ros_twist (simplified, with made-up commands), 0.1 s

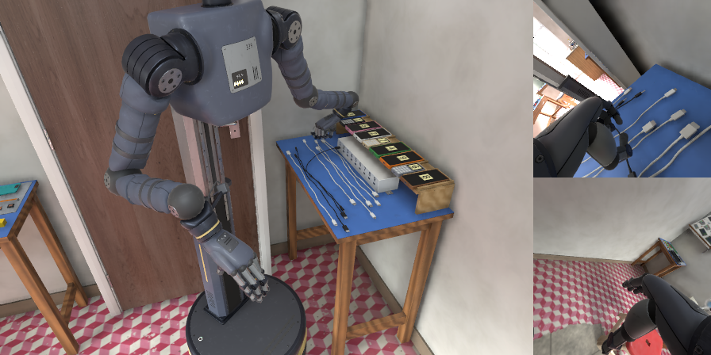R 340 -300 209, 0 0 -100, 99 17 0, 96, tips 15 -12 123, 21 106 124, 4 106 125, -13 107 122, -28 104 102. L -9 624 65, -4 -5 -100, 66 74 -7, 8, tips 18 -31 106, 18 -63 108, 6 -44 74, -10 -40 66, -21 -39 60. Base. Camera 752 -673 830, -55 64 -54, 78 62 -5

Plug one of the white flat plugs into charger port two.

right_twist: {linear: {x: 0.000, y: 0.000, z: 0.000}, angular: {x: 0.00, y: 0.00, z: 0.00}}
right_gripper: {position: 0.096}
right_thumb: {thumb_x: 0.000, thumb_y: 0.000, thumb_z: 0.000}
right_index: {index_x: 0.000, index_y: 0.000, index_z: 0.000}
right_middle: {middle_x: 0.000, middle_y: 0.000, middle_z: 0.000}
right_ring: {ring_x: 0.000, ring_y: 0.000, ring_z: 0.000}
right_little: {little_x: 0.000, little_y: 0.000, little_z: 0.000}
left_twist: {linear: {x: -0.004, y: -0.002, z: 0.001}, angular: {x: 0.00, y: 0.00, z: 0.00}}
left_gripper: {position: 0.008}
left_thumb: {thumb_x: 0.000, thumb_y: 0.000, thumb_z: 0.000}
left_index: {index_x: 0.000, index_y: 0.000, index_z: 0.000}
left_middle: {middle_x: 0.000, middle_y: 0.000, middle_z: 0.000}
left_ring: {ring_x: 0.000, ring_y: 0.000, ring_z: 0.000}
left_little: {little_x: 0.000, little_y: 0.000, little_z: 0.000}
cmd_vel: {linear: {x: 0.000, y: 0.000}, angular: {z: 0.00}}
